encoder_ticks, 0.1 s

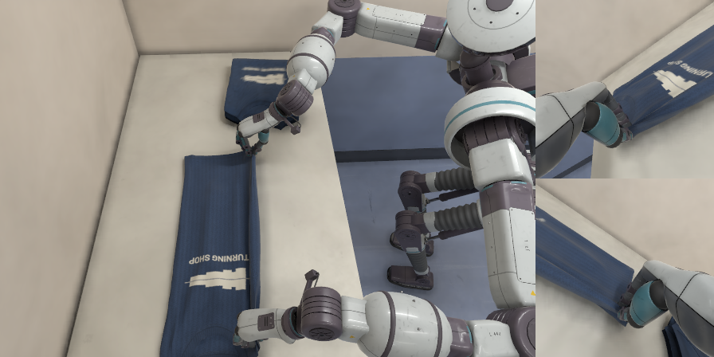R joints 125 13 -94 99 46 -71 76, 766 221 55, 12 4 -99, 94 31 12, 0, tips 20 44 153, 30 60 154, 7 61 154. L joints -8 69 55 99 68 -58 11, 578 792 51, 10 4 -99, -94 -31 -11, 0, tips 21 -43 154, 29 -63 155, 6 -63 154. Torso joints 292. Base. Camera 475 1052 1049, 16 -59 -79, -96 -27 0
3471,2192,979,3169,2574,1235,2918,0,20,44,153,30,60,154,7,61,154,1957,2837,2671,3171,2825,1383,2177,0,21,-43,154,29,-63,155,6,-63,154,292,0,0,2048

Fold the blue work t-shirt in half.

3460,2199,973,3190,2551,1231,2935,0,25,76,140,28,40,145,7,52,148,1954,2817,2670,3185,2815,1392,2174,0,26,-80,139,29,-40,145,7,-54,149,292,0,0,2048
